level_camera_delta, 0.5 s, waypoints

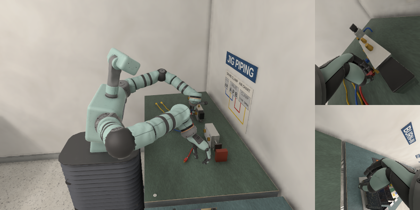R 149 566 632, 0 100 0, 75 0 -66, 25, tips 13 20 105, 17 58 105, 3 58 105. L 228 727 1306, -1 100 0, 9 0 -100, 8, tips 9 -30 103, 19 -49 106, 3 -52 105. Base. Camera 781, -2 44 90, 100 5 0

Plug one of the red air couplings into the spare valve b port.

R501501500500500500499t500500500i500500500m500500501 L504499497500501500492t506473486i497521490m501511494 B500500500
